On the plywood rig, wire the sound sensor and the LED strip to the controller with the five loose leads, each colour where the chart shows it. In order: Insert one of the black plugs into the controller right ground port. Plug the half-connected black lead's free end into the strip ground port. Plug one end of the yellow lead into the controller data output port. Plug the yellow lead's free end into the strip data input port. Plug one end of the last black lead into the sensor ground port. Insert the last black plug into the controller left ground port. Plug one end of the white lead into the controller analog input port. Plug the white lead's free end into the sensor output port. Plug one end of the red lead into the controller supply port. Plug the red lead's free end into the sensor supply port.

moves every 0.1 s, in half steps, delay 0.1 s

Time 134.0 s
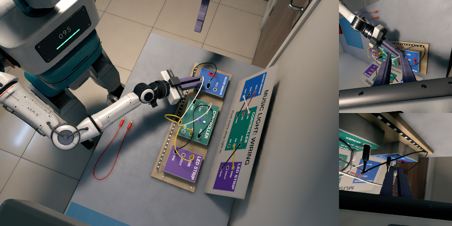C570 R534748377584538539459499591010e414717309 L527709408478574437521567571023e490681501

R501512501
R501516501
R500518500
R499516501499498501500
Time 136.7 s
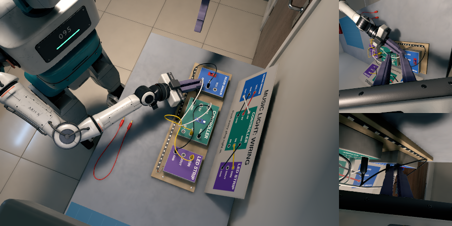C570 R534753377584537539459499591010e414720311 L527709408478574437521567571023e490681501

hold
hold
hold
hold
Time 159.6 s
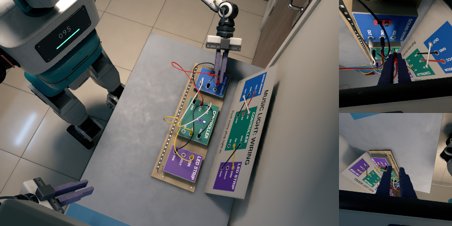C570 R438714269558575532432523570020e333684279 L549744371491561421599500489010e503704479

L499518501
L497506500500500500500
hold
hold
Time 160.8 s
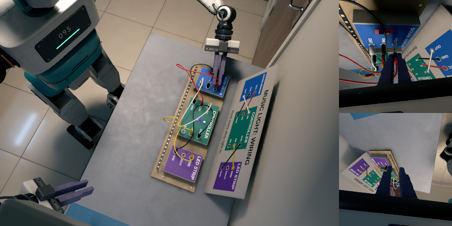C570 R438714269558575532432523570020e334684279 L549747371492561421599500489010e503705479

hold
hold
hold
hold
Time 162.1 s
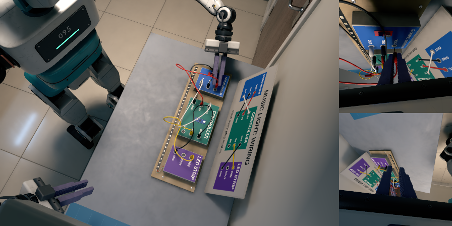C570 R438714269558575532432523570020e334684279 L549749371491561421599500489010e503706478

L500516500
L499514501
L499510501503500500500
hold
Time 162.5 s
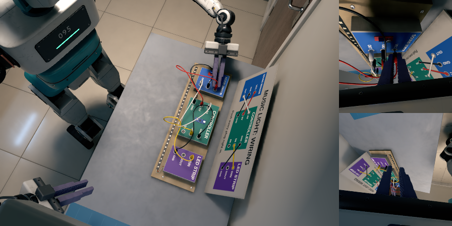C570 R438714269558575532432523570020e334684279 L549752371492560421599500489010e502707478

hold
L499518501
L497532503504500502500
L497536503506500500500
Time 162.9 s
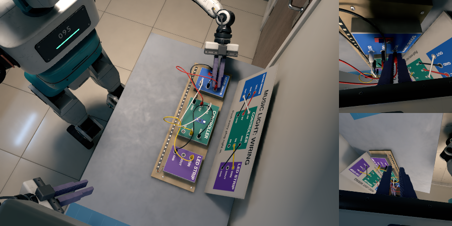C570 R438714269558575532432523570020e334684279 L549753371492561421599500489010e502707478

L497538503
hold
hold
L497524503
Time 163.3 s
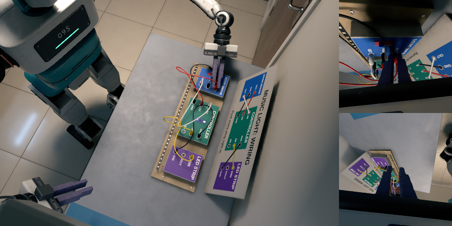C570 R437714269558574532432523570020e333684279 L549754371492560420599499490010e502708478

L499512501504500502500
L499510501
hold
hold
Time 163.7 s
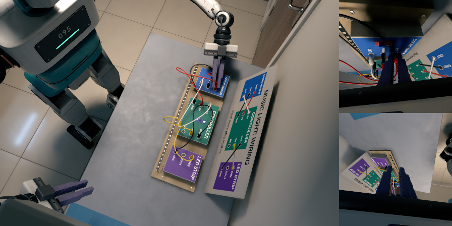C570 R438714269558575532432523570020e333684279 L549754371492560420599499490010e502708478

hold
L500502500
L500496500501500501500
L500494500
hold
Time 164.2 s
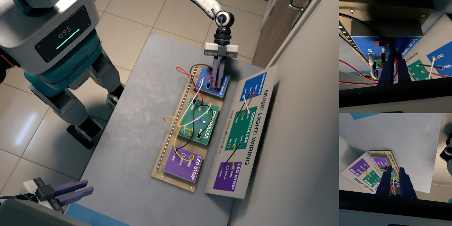C570 R438714269558575532432523570020e333684279 L549754371492561421599500490010e502708478

hold
L500498500
L500500500497502500511
L500502500
L500502500500500500500
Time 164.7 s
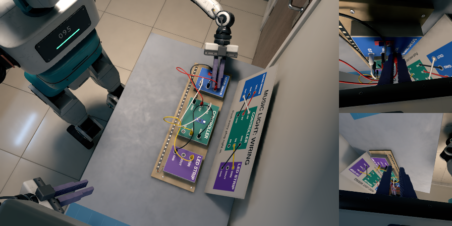C570 R438714269558575532432523570020e334684279 L549754371491560421599500489010e502708478

hold
hold
hold
hold
L500492508
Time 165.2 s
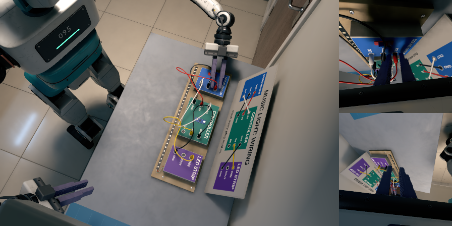C570 R438714269558575532432523570020e334684279 L549754371491560421599500489021e502708478

L501478518
L500456535
L499434548
L493412551504502502500
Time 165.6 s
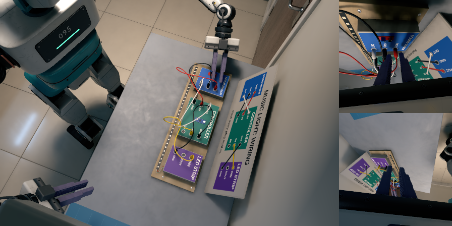C570 R438714269558575532432523570020e333684279 L549747377492560421599500489021e501705481

L484400545508504506500
L471396530514504509500
R500500500500500500540 L459398514517506509540
R500500500500500500540 L446418496520506509540
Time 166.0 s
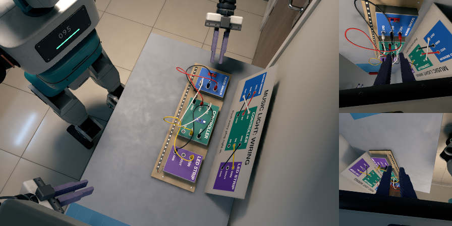C570 R438714269558575532432523570020e333684279 L545725385487566426599505487021e500695487

R500500500500500500540 L441444484519506512540
R501500499500500500540 L454472489515506510540
R500500500500500500540 L470492498511504506540
R500500500500500500540 L486500500506502503540
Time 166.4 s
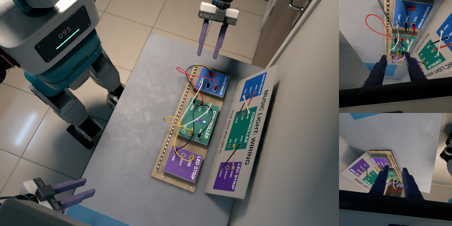C570 R438714269558575532432523570047e334684279 L534714383480574436598513485059e504692482

R500500500500500500540 L496500498501502501540
R500500500500500500540 L499500499499502501540
R500500500500500500534 L500500500499500501540
L501500501500500500526
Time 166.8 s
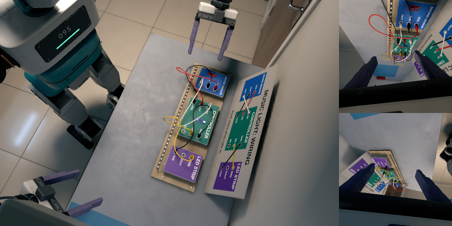C570 R438714269558575532432523570122e334684279 L532714383478575437598515484112e505692481

hold
hold
hold
hold
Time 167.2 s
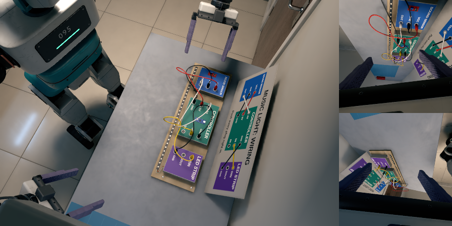C570 R438714269558575532432523570128e334684279 L533714383478575437598515484128e505692481

hold
hold
hold
hold
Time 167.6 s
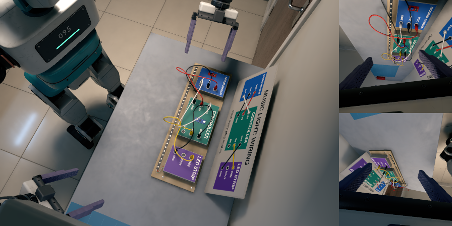C570 R438714269558575532432523570128e334684279 L533714383479575437598515484128e505692481

done
